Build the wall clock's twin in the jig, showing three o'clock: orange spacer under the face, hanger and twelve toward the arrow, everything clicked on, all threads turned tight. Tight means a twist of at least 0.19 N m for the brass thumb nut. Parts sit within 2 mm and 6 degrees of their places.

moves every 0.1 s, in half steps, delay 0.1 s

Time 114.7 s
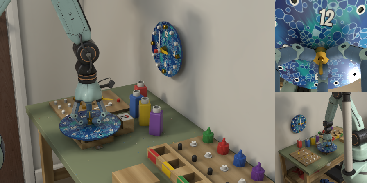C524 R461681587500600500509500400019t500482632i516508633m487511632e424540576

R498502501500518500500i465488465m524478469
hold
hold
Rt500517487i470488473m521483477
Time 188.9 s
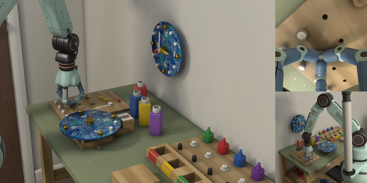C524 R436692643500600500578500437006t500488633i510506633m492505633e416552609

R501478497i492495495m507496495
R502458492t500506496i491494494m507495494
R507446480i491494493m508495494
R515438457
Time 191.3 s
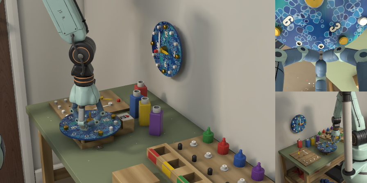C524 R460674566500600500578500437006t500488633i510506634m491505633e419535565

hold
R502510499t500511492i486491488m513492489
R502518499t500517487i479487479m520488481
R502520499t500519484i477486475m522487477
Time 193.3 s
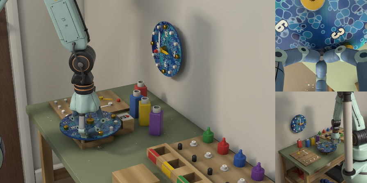C524 R460681567501600500578500437007t500489632i509507633m490506631e425539566

R501528506
R500516504
R501504502
R502498499
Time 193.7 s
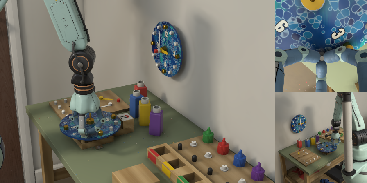C524 R460681567501600500578500437007t500490632i509508633m490506631e425539566

R501494497
hold
Rt500521480i473483468m527485471
Rt500518484i476485475m524487477
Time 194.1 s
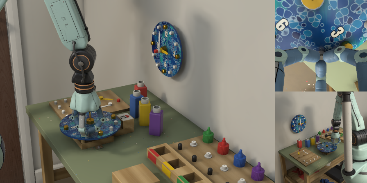C524 R461680566500600500578500437006t500489633i509507634m490505632e424539566

hold
R500498500m523487477
R500492500
R499484498
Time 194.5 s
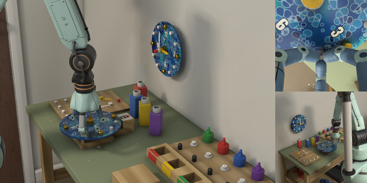C524 R461680566500600500578500437006t500489633i509507634m491505632e424538566

R499478498
R499476498
R502478499
R500486500
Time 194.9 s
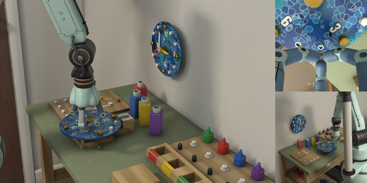C524 R460675566500600500578500437006t500489633i509507634m491505632e420536565

R500496500
R500506500
hold
hold
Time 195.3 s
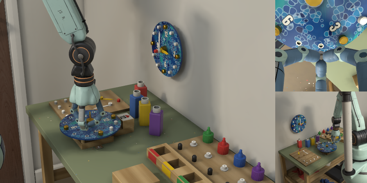C524 R460674566500600500578500437006t500489633i509507634m491505632e419535565

hold
R500508500
R500518500
R500522500
R498520501
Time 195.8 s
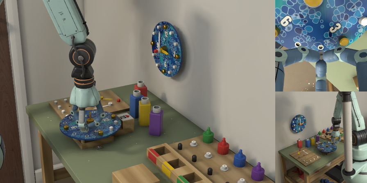C524 R461676566500600500578500437006t500489633i509507634m491505632e421536565

R498514501
R497508499
R499506498
R501504497
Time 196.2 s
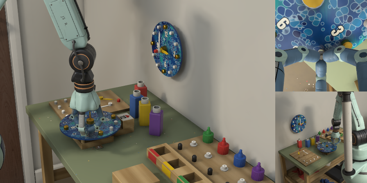C524 R460679566500600500578500437006t500489633i509507634m491505632e423538566

R503506498t500520482i474484471m525485473
R503506501t500522479i472483467m527484469
R501506502t500524476i470482462m528483465
R499504503t500522480i472484468m526484471
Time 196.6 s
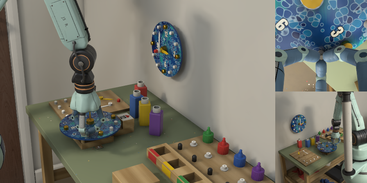C524 R461680566500600500578500437006t500489633i509507634m491505632e424539566

R498504505t500519483i475485473m524486475
R500508509t500521480i473484469m526484471
R500516509t500523478i471483465m528483467
R500522509t500524477i470482463m529483465
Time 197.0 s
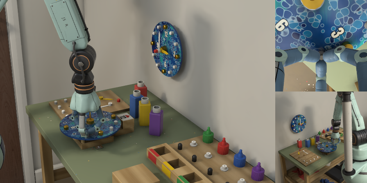C524 R461681566500600500578500437006t500489633i509507634m490506632e424539566

R500530509m529483466
R500536509m529483467
R500536509t500523479
R501532506i470480466m530482469
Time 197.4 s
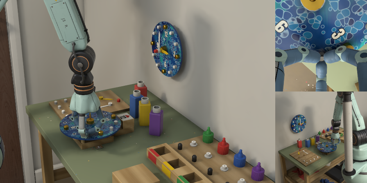C524 R460681567501600500578500437007t500490631i510508632m490507630e425539566

R502518503
R501504502
R502498499
R500494496
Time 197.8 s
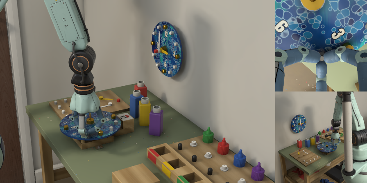C524 R460681567501600500578500437006t500490632i509508633m490506631e424539566

Rt500524477i471481463m529483466
Rt500523478i471483465m528484468
Rt500521481i474485471m525486474
Rt500519483i476486474m523487477
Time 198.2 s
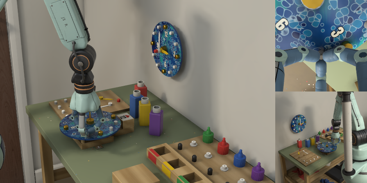C524 R460680566500600500578500437006t500489634i509506634m491505633e424539566

R500498500
R502492499
R502484499
R499478498
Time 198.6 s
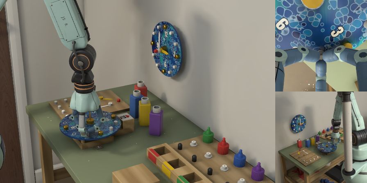C524 R461679566500600500578500437006t500489634i509506634m491505633e423538566

R497474499
R500478500
R500486500
R502498499
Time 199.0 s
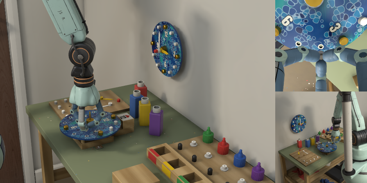C524 R460674566500600500578500437006t500489634i509506634m491505633e419535565

R500506500
hold
hold
hold
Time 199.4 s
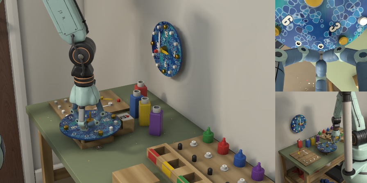C524 R460675566500600500578500437006t500489634i509506634m491505633e419535565

R500510500
R501518502
R501520502
R500520500
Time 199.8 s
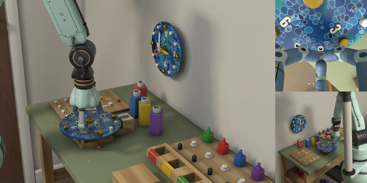C524 R461677566500600500578500437006t500489634i509506634m491505633e421536566

R499514498
R497510499
R499506498
R501504497
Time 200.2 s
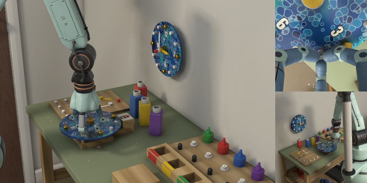C524 R460680566500600500578500437006t500489634i509506634m491505633e423538566

R503504498t500519484m522486477
R505504502t500521481i473485470m524485472
R502504503t500523478i472484466m527484468
R498504505t500521481i474485471m525485473
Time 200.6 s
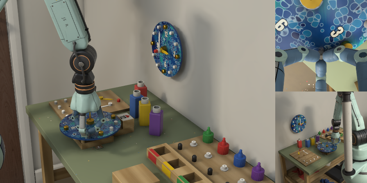C524 R461680566500600500578500437006t500489634i509506634m491505633e424539566

R499506507t500523479i472484467m527484469
R499508507t500524476i470483462m528483464
R500518509
R499526510
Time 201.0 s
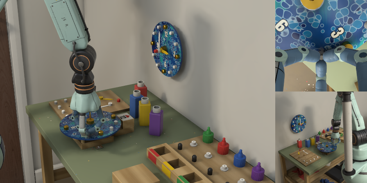C524 R461681566500600500578500437006t500489633i509507634m490506632e424539566

R500534509t500524477i470481463m529483467
R500542509
Rt500523480i471480466m530482469
R502536508
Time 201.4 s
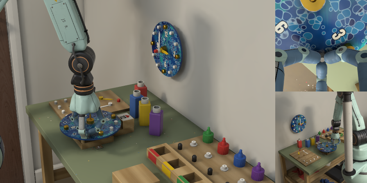C524 R460682567501600500578499437008t500491631i509509632m489507630e425540566

R503518505
R501502502
R502496499
R501492497t500523478i471480464m530483467
